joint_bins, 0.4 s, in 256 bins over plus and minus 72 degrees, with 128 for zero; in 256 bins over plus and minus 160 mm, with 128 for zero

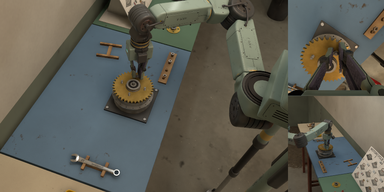R joints 67 104 -77 117 -72 95 100, 638 -43 108, 0 0 -100, -74 -67 0, 13. Torso joints 618. Base. Camera 337 621 903, 23 -57 -79, -89 -46 8

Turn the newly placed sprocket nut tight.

131 134 125 129 132 121 183 48 128 128 128 128
